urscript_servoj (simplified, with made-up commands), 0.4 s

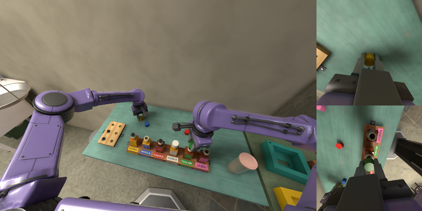R joints 102 51 91 134 -42 -112 -161, 340 -126 909, 0 0 -100, -98 -19 0, 28. L joints 104 28 54 80 -50 -76 93, 572 166 763, 0 0 -100, 46 -89 0, 28. Torso joints 644. Base. Head 5 46. Camera 130 7 1361, 69 6 -72, 9 -100 0
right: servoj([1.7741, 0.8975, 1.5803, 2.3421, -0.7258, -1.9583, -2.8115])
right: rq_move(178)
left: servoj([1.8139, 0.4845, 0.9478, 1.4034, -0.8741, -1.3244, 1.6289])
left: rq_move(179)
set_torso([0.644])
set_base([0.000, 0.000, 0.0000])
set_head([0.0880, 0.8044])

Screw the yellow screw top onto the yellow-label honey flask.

right: servoj([1.7744, 0.8982, 1.5805, 2.3438, -0.7257, -1.9581, -2.8108])
right: rq_move(205)
left: servoj([1.8785, 0.4968, 0.9366, 1.4430, -0.8302, -1.3549, 1.6881])
left: rq_move(206)
set_base([0.000, 0.000, -0.0004])
set_head([0.0897, 0.8036])
